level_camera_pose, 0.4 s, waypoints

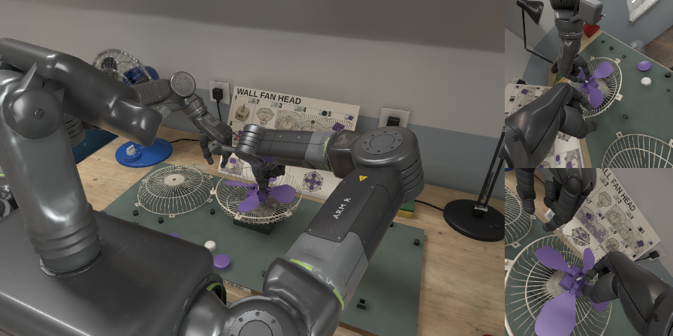R 31 578 785, 8 100 2, 27 -4 96, 0, tips 16 35 124, 16 54 125, 6 45 63, -10 43 56, -22 41 51. L -102 542 851, 0 100 -1, -91 1 42, 11, tips 15 -28 124, 15 -66 126, 6 -44 74, -10 -40 66, -22 -39 59. Base. Camera 714, 0 55 83, 100 1 0
R508645446508600502527496596000t500500500i500500500m500500500r500500500l500500500 L474636463500600499409501542011t500500500i500500500m500500500r500500500l500500500 B500500500

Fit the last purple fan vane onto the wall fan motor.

R508645446508600502527496596002t500498500i500501500l501499500 Li500501500r500500499
